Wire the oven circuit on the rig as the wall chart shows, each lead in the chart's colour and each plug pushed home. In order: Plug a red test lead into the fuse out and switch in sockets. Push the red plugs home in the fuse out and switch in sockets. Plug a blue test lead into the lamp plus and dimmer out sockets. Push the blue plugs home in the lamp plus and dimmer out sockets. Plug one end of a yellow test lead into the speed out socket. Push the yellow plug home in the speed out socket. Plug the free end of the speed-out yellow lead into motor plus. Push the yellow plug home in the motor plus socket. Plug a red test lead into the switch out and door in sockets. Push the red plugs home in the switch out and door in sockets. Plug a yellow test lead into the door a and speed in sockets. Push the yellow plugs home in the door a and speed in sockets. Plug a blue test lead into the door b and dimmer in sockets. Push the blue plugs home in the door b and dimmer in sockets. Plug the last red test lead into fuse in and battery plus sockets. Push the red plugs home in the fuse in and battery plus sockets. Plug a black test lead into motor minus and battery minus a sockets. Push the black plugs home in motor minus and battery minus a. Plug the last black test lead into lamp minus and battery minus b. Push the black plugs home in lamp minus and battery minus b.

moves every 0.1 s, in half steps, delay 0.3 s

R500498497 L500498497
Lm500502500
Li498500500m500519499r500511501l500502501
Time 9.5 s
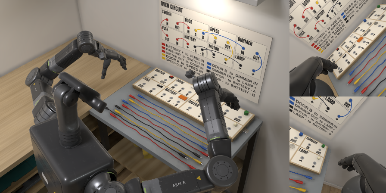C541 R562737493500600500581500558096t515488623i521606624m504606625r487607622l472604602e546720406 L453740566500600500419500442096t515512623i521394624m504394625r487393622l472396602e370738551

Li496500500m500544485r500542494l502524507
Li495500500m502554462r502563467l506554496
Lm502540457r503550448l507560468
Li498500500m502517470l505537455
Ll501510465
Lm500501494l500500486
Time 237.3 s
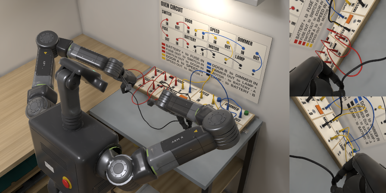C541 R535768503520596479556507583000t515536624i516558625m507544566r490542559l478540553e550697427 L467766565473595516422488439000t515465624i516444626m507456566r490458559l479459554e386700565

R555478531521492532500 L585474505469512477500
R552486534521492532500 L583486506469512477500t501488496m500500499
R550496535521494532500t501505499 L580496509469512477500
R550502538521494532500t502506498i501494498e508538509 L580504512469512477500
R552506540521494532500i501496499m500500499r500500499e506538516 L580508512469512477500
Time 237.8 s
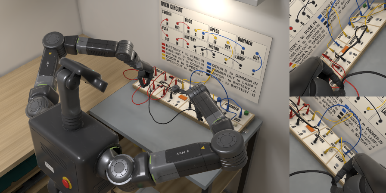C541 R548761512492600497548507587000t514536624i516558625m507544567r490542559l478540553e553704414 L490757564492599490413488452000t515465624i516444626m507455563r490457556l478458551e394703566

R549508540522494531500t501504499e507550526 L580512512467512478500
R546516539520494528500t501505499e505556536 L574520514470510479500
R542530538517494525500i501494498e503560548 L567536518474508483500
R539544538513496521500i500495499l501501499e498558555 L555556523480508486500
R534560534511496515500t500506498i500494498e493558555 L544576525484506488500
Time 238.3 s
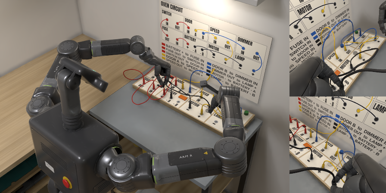C541 R561762523464592513542503591000t515536624i516558625m507544566r490542559l478540553e555715416 L512758566508592462407494465000t514465624i516445626m507455563r490457556l478458551e408715567

R525566528507498510500t501507498i501493498m500500499r500501499 L530584524489504491500
R516564521505500506500t501508497i501492497m500501498l500500499 L519576518495502494500
R507550510503500503500t501509497i501491497r500501498 L508556509
R501534501t501508497i501492497m500501498l500501499 L501536501
R499516499t501504499i501496499m500500499r500500499 L497518500t502490497i502511496
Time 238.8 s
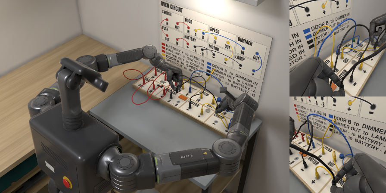C541 R570774532448583520537501593000t515537624i516558625m507544566r490542558l479541553e554729429 L527773572515583446404499472000t514465624i516445626m507455563r490457556l478458551e424733562

Ri500497499m500499501r500500501l501500501 Lt501493498i501508497
Rt501503499i501496499m500499502r500499502 Lt501494499i501507498m500501502r500500501l501501501
R497498500m500499503l501499502 Lm500501503r500501502l501501502
hold
Lt501493498m500500502r500501502
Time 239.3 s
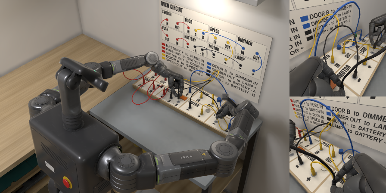C541 R572782534447582521537500593000t515536624i516558625m507545564r490543557l478542552e553735432 L528782573516582445404500472000t514465624i516444626m507455563r490457556l478458551e427738560

hold
R494496500 L496496498
L494496500499500499500
hold
R497496500
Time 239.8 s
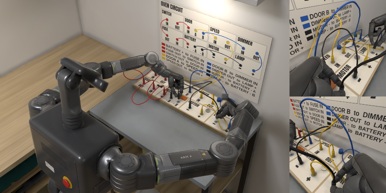C541 R571782534447582521537500593000t515536624i516557625m507544566r490542559l479541553e553735432 L528782573516582445404500472000t514465625i516444626m507456566r490458559l479459553e427738560

hold
hold
R497502500499500499500t500505499i500495499r500500501 L499502499500500503500t501492498i501509498l500501501
R497506500496500496500i500494498 L500504500498500507500i501509497
R497510500497500494500r500500499 L500506500497500508500t501491498r500500499
R499508501499500496500t501506498i501494498m500500499 L500506500497500505500i502510497l500499499
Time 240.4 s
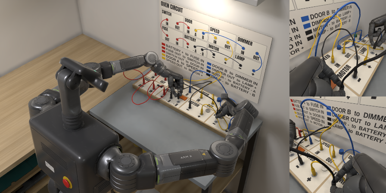C541 R571782534447582521537500593000t515536624i516557625m507544566r490542559l479541553e553735432 L528782573516582445404500472000t514465625i516444626m507456566r490458559l479459553e427738560

R499508499497500497500l500500499 L497508500m500500499
R497504500 L497506500
R497502500 L497506500
R497502500
L497500497
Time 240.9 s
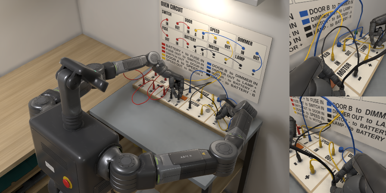C541 R571785534449584519537501593000t515536624i516557625m507544566r490542558l479541553e553735433 L528784573512581443404495472000t514465625i516445626m507456566r490458558l478459553e431738558

L496500498
hold
hold
Lt501488497i501512496r499499499
Lt502487496i502513495m500500499l500500499
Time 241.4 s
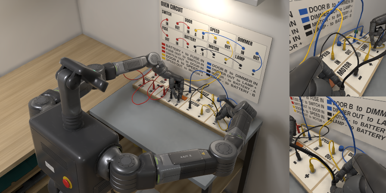C541 R571786534450584519537502593000t515536624i516557625m507544566r490542558l479541553e553735433 L528785573512581443404495472000t514465625i517445626m507456565r490458558l478459553e431739557

Lt502486496i502514495m500500498r500499498
R497500500 Lt502484495i503516494
R497504500 L497502497t501488497i501511497l500499499
R497506500 Lt502487496i502513496
Rt500507498i501494498 L497502500t501489497i501512496
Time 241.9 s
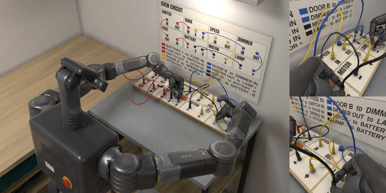C541 R571786534450584519537502593000t515536624i516557625m507544566r490542558l479541553e553735433 L528786573512581443404495472000t514465625i517445626m507455564r490458557l478459552e431739557

R499504499t500508498i501492498m500501499r500501499 L497504500t502486496i502513496
Rt500509497i501491497m500501498l500501499 Lt502484495i502514495
R497504497t501511497i502490496r500501498 Lt502482495i503514495
R496506498t500512497i502489496l500501499 L496504498t502481494i503516494
Rt500513496i502488495m500500499 L496508498t502480494m500499499
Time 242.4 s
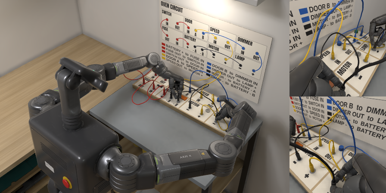C541 R571786534450584519537501593000t516536624i516557625m507544565r490542558l479541553e553736433 L528786573512581443404495472000t514466626i516447626m507455563r490457556l478458551e432739557

R499508499t500513496 L497508500i501517493
R499510499 L499510499
Ri502488496
hold
L496504498
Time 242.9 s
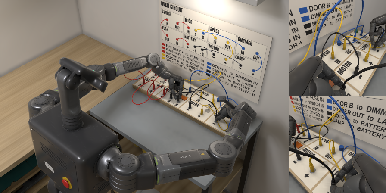C541 R571787534450584519537501593000t516537624i516556625m507545563r490543556l478542551e553736433 L528786573512581443404495472000t515465625i517446626m507455563r490457556l478458551e432740557

hold
hold
hold
hold
hold
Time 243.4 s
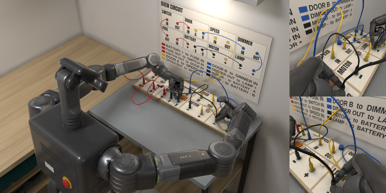C541 R571788534449584519537501593000t516537624i516556625m507545563r490543556l478542551e553737433 L528787573512581443404495472000t514465625i516446626m507454562r490457556l478458551e432740557

R497502497 L497502497t502482494i503517494m500501501
R497500497t500507498i501494498m499499503r500499502l500500501 L497500497t501489496i501509497m500502504r500501502l501502502
R499498499t499500500i500501500m499499505r500498507l501498505 L496498498t501498498i499499498m500502507r500501504l501504504
R497494500t499496500i499504500m500499506r500498506 L497496497t501502499i498491500m499500506r500502508l501502507
R496488498i499504500m500500504l500499503 L497490497t501502499i499492499m499500507r500501505
R494480500t499497500i499504500r500500502l500500502 L499482496i500494499m499500508
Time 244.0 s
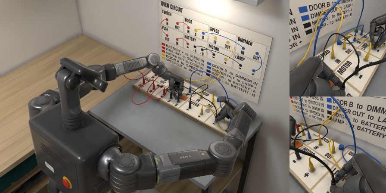C541 R571787534449584519537501593000t516536624i516557625m506544565r490542557l478542552e553737433 L528787573512581443404495472000t514466625i516446626m507456565r490458557l478459552e432740557

R493474501t500499500i500501500m500500502r500500502 L497478494500500500500i500499499r500500502l500500502
R493474501m500500502l500500502 L497478494m500500504
R494482500m500500502r500500502 Lm501500500r500500502
Rm500500502r500500502e500492503 L497494497m500500498
Rm500500502l500499501 Li500501501m500500498e503494500
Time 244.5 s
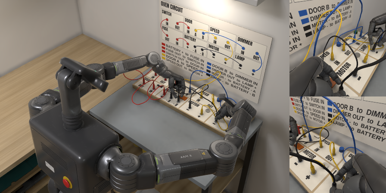C541 R571784534450584519537501593005t515532624i516561625m506544571r490541564l478540557e553735433 L528784573512581443404494472005t515467624i516438625m506456576r490459564l479461559e431739558

Rm500500502l501499501
hold
hold
R497500497t500505500i500496500 Lt500496501i501506500
hold
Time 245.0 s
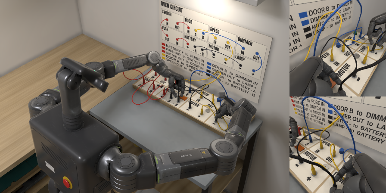C541 R570783534450584519537502593005t515532624i516561625m507544574r490540566l479539559e553733432 L528783572512581443404494472004t515467624i516439626m506456575r490459566l479461560e430737558

Rt500505500i501496500 Lt500495500i501507499
R497498500t500504500i501496500 Lt500494499i500506499
Rt500504500i501496500 Lt500497499i500503499
Rt500502499i500498499 Lt501492498i501507498m500500497r500500499l500500498
Rt500507498i500493498m500500498r500500498l500500498 Li501508498r500500497
Rt500508498i501492498m500500497r500500497 Lm500500497l501500497
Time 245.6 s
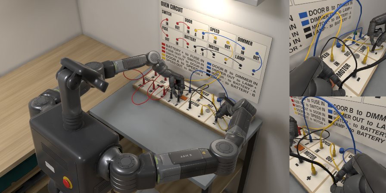C541 R571783534450584519537501593000t515538625i516557626m507544574r490540566l479539559e553733432 L528783572512581443404494472000t515464625i516445626m506456575r490459566l479461560e430737558

Rm500500497l500500497 Lm500500497r500500497
Rm500500497r500500497 Lt500491497i501508497m500500497r500500497l501499498
Rm500500497r500500497l500500498
Rt500508498m500500497l500501498 Lm500500497r499499498l500499498
hold
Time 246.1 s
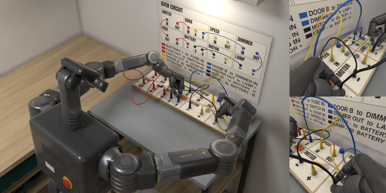C541 R570783534450584519537501593000t515538625i516555626m507544571r490540563l479539557e553733432 L528783572512581443404494472000t515463625i516446626m506456570r490459562l479461556e430737558

Ri501492497m500500498r499501498l500501499
R497500500 L497500500
R499506499 L497504500
R500510497 L496510498
R500514497 L494514500
R499518499 L496518501
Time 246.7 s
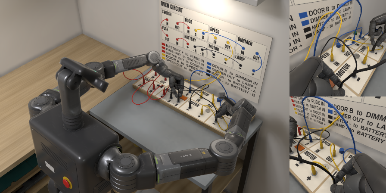C541 R570783534450584519537502593000t515538625i516555626m507544567r490541559l478541554e553733432 L528783573512581443404494472000t515463625i516446626m506456567r490459560l479459554e430737558

R499522499 L497522503
R500526497 L496526501
R500528497 L496528501
R497530497 L496528501
R497528497 L496522501
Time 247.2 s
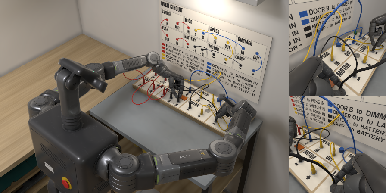C541 R571784534450584520537501593000t516538625i516555626m507544567r490541559l478541554e553735433 L528784573513581443404495472000t516463625i516446626m506456567r490459560l479459554e431738558

hold
hold
hold
hold
R499528496
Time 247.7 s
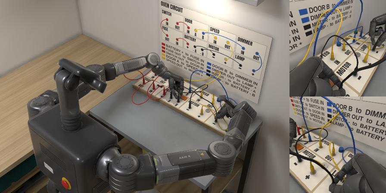C541 R571785534449584521538500593000t518538626i517555625m507544567r490541559l478541554e553736433 L528785573513581443404496472000t516464625i516446626m506456567r490459560l479459554e432739557

hold
R502528496
hold
hold
hold
hold
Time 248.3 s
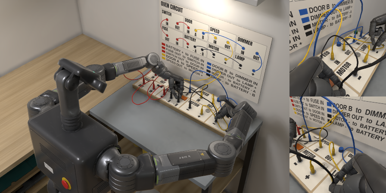C541 R571785534449584521538500593000t519538626i517554625m507544567r490541559l478541554e553736433 L528785573513581443404496472000t516464625i516446626m506456567r490459560l479459554e432739557

hold
hold
hold
R499520496i501493498 L497516500t500491498r500499499l500500499
R499512496t496507498i500495499m500500501r500500501 L497508500t500493498i501505498m500500501r501500500l501500500
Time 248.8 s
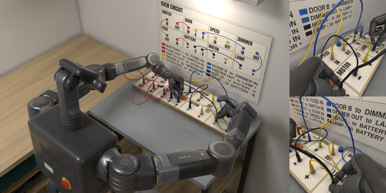C541 R572785534449584521538500593000t519537626i517554625m507544567r490541559l478541554e553736433 L528785573513581443404496472000t516464625i516446626m506456567r490459560l479459554e432739557

R497506497t496501498i499501499m500500502r500500504l501499502 L497502497t499498499i500499499m500501503r500501503l500500502
R496500498499498499500t496496499i499505500m500498505r500499504l501499503 L497496500t499503500i499494500m500502504r500501505l501502503
R487502501498488491500t496496499i499506500r500500504l500499502 L495490507i499493500m500502504l501502503
R479502503497478484500t497496499i499506500m500499504r500500502l500500502 L493484517t499503499i499494500m500500502l500501503
R473500508497472479500i500503500r500500502l500500502 L490482522t500502499i500497500m500499502r500500502l500500502
